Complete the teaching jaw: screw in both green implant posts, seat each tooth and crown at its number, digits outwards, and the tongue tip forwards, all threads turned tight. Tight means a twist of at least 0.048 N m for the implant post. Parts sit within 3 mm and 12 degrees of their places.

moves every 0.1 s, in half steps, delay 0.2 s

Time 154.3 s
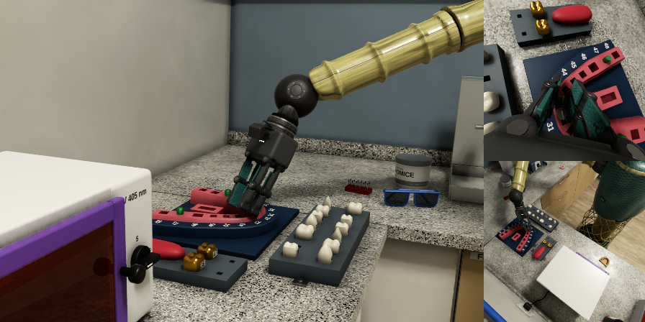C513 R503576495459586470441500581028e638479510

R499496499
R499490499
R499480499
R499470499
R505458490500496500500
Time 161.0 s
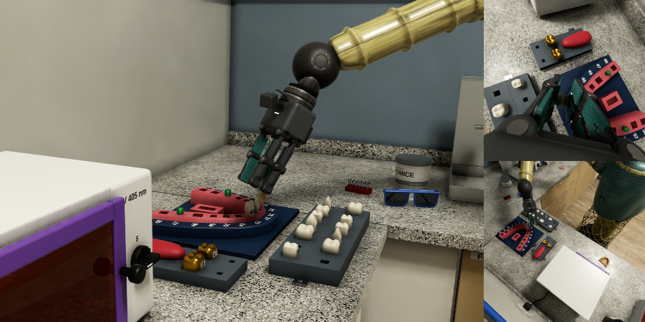C513 R506561483455587477457502590021e644464506

R477542526501518501500
R494532508
R500516500
hold
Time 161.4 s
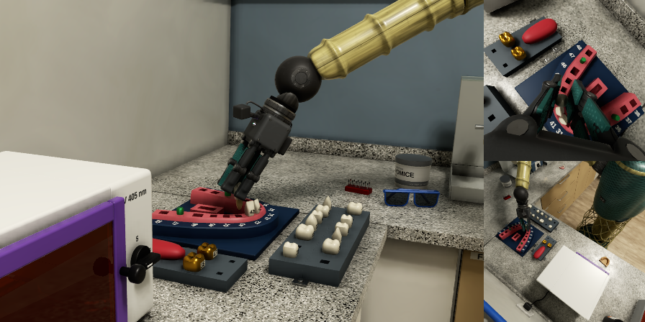C513 R498568494451587488478501597021e632459502

hold
hold
hold
hold
R500500500
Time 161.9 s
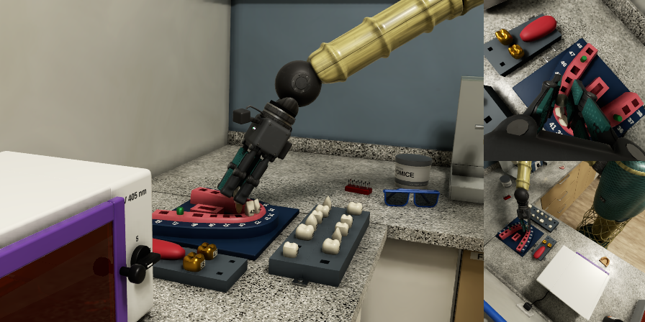C513 R498569493451587488478501597021e631459502

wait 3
R500506500
R500512500e494506503
R500522500e491508502
R500528500e489510502
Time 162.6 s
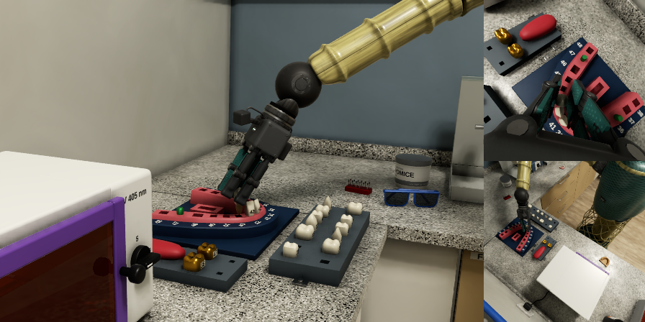C513 R498570494451587488478501597021e631459502

R499526499e489510502
R499520499e491506502
R500510500e496504501
Re499502501
